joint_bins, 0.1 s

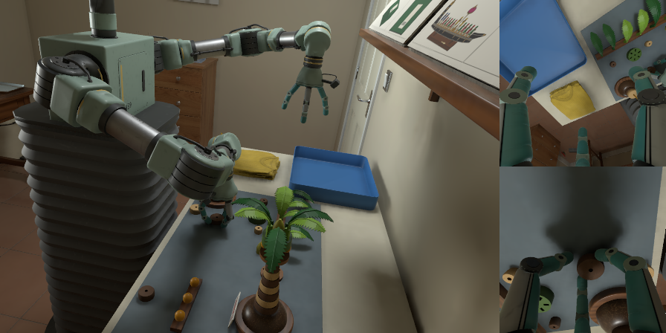R joints 73 18 -102 111 -141 96 113, 379 -25 26, 0 0 -100, -71 70 0, 42, tips 0 -25 146, 27 14 146, -27 15 146. L joints 103 36 -89 75 -126 125 -94, 582 256 319, 0 0 -100, 0 -100 0, 142, tips 0 82 147, 71 -41 147, -71 -41 147. Torso joints 430. Base. Camera 571 -909 648, -12 89 -43, 98 18 10

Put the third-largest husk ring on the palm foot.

133 127 131 132 132 133 129 48 128 128 128 128 128 128 128 128 128 128 128 128 128 128 128 128 255 128 128 128 128 128 128 128 128 128 128 128 128 128
